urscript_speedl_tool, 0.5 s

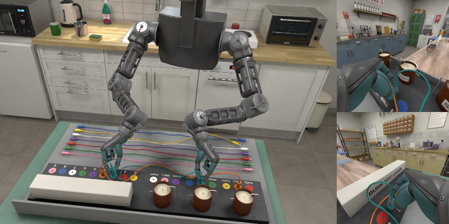R -193 808 728, 8 81 -58, -97 -9 -24, 1, tips 15 36 124, 16 59 125, 6 45 63, -10 43 55. L 151 799 688, -30 82 -49, -81 6 59, 2, tips 15 -34 124, 17 -58 125, 7 -45 62, -10 -43 56. Base. Camera 899, 2 59 81, 100 -3 0

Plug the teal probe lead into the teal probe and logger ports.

speedl(in_tool([-0.004, -0.001, 0.006, 0.01, 0.00, 0.00]), a=5) # right
rq_move(255) # right
set_thumb([0.002, 0.017, -0.007]) # right
set_index([0.004, -0.015, -0.008]) # right
set_middle([0.000, 0.000, 0.000]) # right
set_ring([0.000, 0.000, 0.000]) # right
speedl(in_tool([-0.023, 0.001, -0.001, 0.00, 0.00, 0.00]), a=5) # left
rq_move(255) # left
set_thumb([0.000, 0.000, 0.000]) # left
set_index([0.000, 0.000, 0.000]) # left
set_middle([0.000, 0.000, 0.000]) # left
set_ring([0.000, 0.000, 0.000]) # left
set_base([0.000, 0.000, 0.000])
